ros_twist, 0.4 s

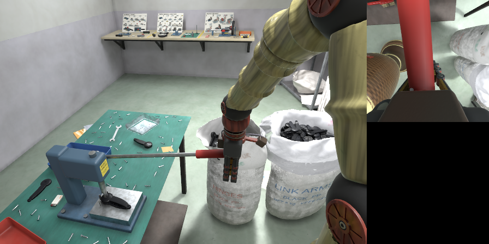R 324 -328 954, 3 -8 -100, 31 -95 8, 17. Base. Camera 123 233 1532, 48 -70 -53, -84 -55 -4

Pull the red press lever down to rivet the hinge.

twist: {linear: {x: 0.008, y: -0.006, z: 0.023}, angular: {x: -0.02, y: -0.01, z: -0.02}}
gripper: {position: 0.017}
cmd_vel: {linear: {x: 0.000, y: 0.000}, angular: {z: 0.000}}
